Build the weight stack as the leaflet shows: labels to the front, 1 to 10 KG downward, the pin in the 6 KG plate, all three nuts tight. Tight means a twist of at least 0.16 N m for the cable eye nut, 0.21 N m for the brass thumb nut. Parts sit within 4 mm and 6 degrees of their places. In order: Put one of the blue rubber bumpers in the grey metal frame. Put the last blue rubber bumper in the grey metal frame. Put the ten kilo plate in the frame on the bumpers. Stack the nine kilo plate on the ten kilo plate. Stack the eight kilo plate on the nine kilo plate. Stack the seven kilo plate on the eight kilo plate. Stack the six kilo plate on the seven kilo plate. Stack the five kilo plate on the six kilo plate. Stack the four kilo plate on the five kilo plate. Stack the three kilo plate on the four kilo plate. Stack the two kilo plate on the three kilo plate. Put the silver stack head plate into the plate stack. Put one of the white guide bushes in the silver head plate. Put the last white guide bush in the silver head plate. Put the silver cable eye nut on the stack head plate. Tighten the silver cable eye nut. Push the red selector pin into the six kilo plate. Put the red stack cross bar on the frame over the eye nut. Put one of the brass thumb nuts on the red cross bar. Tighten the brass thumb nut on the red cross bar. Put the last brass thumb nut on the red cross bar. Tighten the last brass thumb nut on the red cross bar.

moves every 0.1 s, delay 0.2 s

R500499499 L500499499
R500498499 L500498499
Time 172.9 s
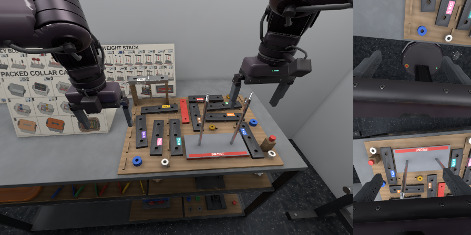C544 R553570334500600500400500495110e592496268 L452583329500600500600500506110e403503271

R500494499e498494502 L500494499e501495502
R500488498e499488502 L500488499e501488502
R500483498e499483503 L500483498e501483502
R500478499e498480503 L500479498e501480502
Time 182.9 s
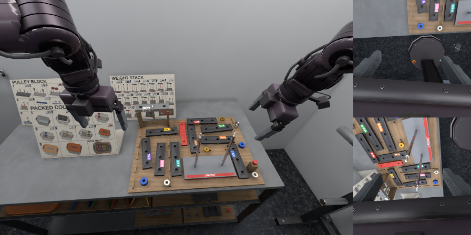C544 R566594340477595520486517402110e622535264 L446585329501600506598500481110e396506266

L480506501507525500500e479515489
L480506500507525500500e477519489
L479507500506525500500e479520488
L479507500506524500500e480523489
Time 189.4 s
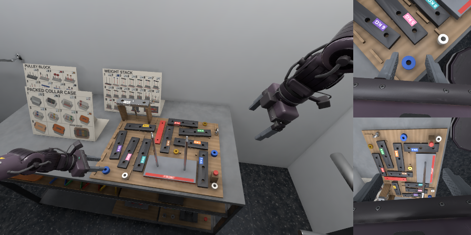C544 R566594340477595520486517402110e623535264 L411672345552577537557501418048e375565263

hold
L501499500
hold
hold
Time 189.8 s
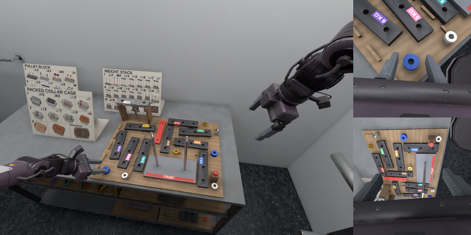C544 R566594340477595520486517402110e623535264 L411676346553575538559500419048e376567264

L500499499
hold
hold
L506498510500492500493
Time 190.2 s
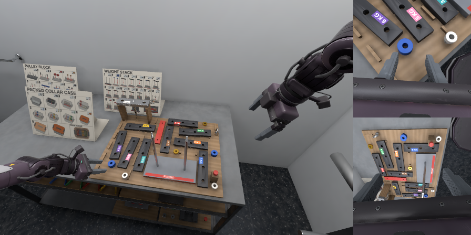C544 R566594340477595520486517402110e623535264 L411676346553575538559500419048e376567264

L512498521500484500500
L513498522500483500500
L510497518500486500500
L506498510501492500500
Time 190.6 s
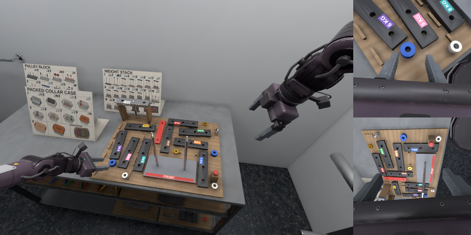C544 R566594340477595520486517402110e623535264 L414675353547575546570500429048e377569266

L502499502501497500500
L500499499
hold
hold
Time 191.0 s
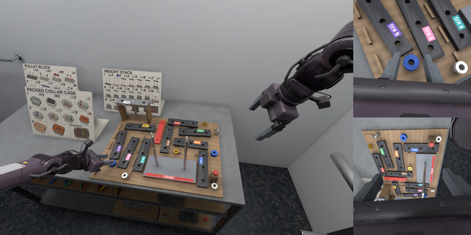C544 R566594340477595520486517402110e623535264 L416675356542575551578500437041e377570266

hold
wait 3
L500499500
hold
hold
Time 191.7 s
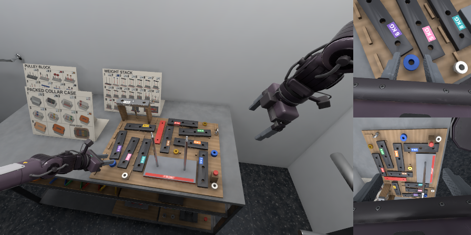C544 R566594340477595520486517402110e623535264 L416675357542575551577500437041e377570266

hold
L501507498500500501500
L501515498
L501515498
L501512499500500500500
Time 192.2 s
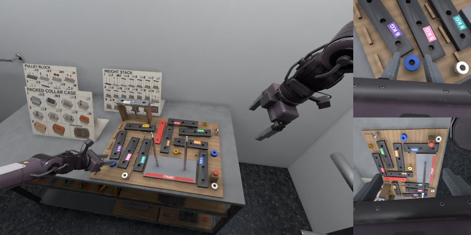C544 R566594340477595520486517402110e623535264 L417678356541576551577500437041e378572267

L500510499
L500509499
L500508498
L500507499500500500460
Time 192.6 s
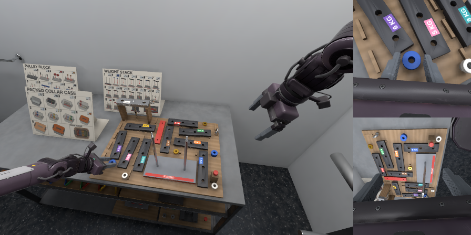C544 R566594340477595520486517402110e623535264 L417683356541576551577500437041e380574269

L500504499500500500460
L500501499500500500460
hold
hold
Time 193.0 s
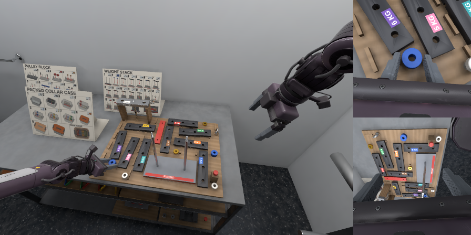C544 R566594340477595520486517402110e623535264 L417686356541576551577500437041e381576270

L501499499500500500466
L501497499
L502488499e498491501
L505476499500501500500
